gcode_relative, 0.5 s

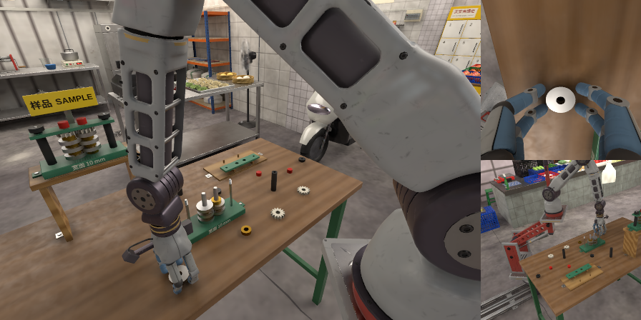R 674 -125 15, -1 -1 -100, 67 -74 0, 46, tips 18 -31 147, 18 31 146, -18 31 147, -18 -30 146. Base. Camera 501 223 516, 5 -87 -49, -100 -5 -2

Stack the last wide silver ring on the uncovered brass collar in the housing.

G91 G1 X0.0 Y0.0 Z0.0 A0.0 B0.0 C0.0 S26.9
M100 (thumb) 0.0 10.0 -0.7
M100 (index) 0.0 -8.4 -0.2
M100 (middle) 0.0 -8.9 0.8
M100 (ring) 0.0 3.5 1.1
